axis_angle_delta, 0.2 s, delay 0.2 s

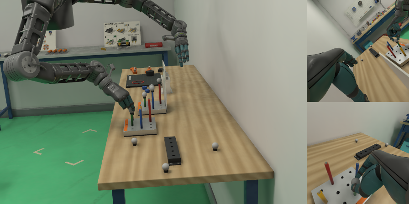R 329 -212 107, 40 26 -88, 53 -85 0, 8, tips 16 30 123, 16 60 125, 7 45 62, -10 43 56. L 582 61 243, 7 -35 -93, 7 94 -34, 96, tips 15 12 123, 21 -106 124, 4 -106 125, -13 -107 122. Camera 398 -1871 585, 2 96 -27, 100 -3 -6

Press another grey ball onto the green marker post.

right position: -0.1 0.0 -0.9; rotation: 0.90 -0.09 0.43 0.1; gripper: 0.0; thumb: 0.4 3.4 -1.6; index: 0.7 -3.3 -1.7; middle: 0.0 0.0 0.0; ring: 0.0 0.0 0.0
left position: 0.0 0.0 0.0
